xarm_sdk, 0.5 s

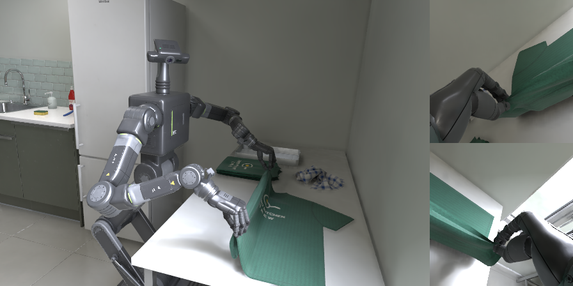R 468 -407 943, 28 0 -96, 96 -1 28, 0, tips 16 37 125, 22 52 126, 8 52 125, -13 47 121, -28 49 110. L 464 207 944, 28 0 -96, -96 1 -28, 1, tips 16 -36 125, 22 -52 126, 6 -52 126, -12 -47 122, -28 -49 109. Base. Camera 645 -1245 1450, -29 92 -26, 95 31 4
right.set_servo_cartesian([468.5, -407.0, 943.3, 163.8, 0.0, 89.5])
right.set_gripper_position(0)
right.move_thumb(16.0, 37.0, 124.6)
right.move_index(21.8, 52.4, 126.3)
right.move_middle(7.6, 51.5, 125.4)
right.move_ring(-12.5, 46.7, 121.3)
right.move_little(-28.1, 48.9, 109.6)
left.set_servo_cartesian([463.8, 206.8, 944.5, -163.6, -0.1, -90.4])
left.set_gripper_position(9)
left.move_thumb(16.4, -36.1, 124.7)
left.move_index(21.9, -52.0, 126.2)
left.move_middle(6.2, -52.0, 125.9)
left.move_ring(-12.4, -47.3, 122.1)
left.move_little(-27.6, -48.9, 109.4)
base.move(0.0, 0.0, 0.0)

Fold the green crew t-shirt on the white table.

right.set_servo_cartesian([469.6, -406.7, 942.1, 164.0, 0.0, 89.5])
right.move_thumb(21.2, 77.7, 101.4)
right.move_index(18.0, 26.7, 113.1)
right.move_middle(5.2, 39.9, 118.8)
right.move_ring(-12.5, 46.5, 121.2)
right.move_little(-28.0, 48.9, 109.6)
left.set_servo_cartesian([465.0, 207.0, 943.8, -163.7, 0.0, -90.5])
left.set_gripper_position(0)
left.move_thumb(20.7, -76.7, 102.0)
left.move_index(18.2, -27.5, 113.9)
left.move_middle(4.8, -40.4, 119.1)
left.move_ring(-12.4, -47.5, 121.9)
left.move_little(-27.3, -49.0, 109.3)
